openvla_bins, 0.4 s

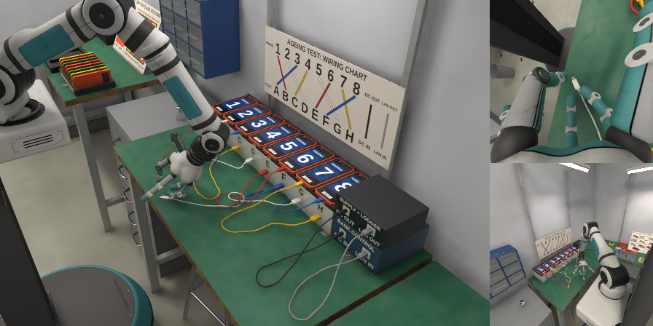R -235 68 1336, -62 55 56, 75 63 21, 30, tips 0 -23 147, 112 -36 129, 14 18 146, -13 18 146, -112 -37 129. Base. Camera 861, -1 -82 -57

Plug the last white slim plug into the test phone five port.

129 138 134 128 132 131 42 128 130 127 128 128 128 127 127 128 129 127 128 128 128 128 128 128 128
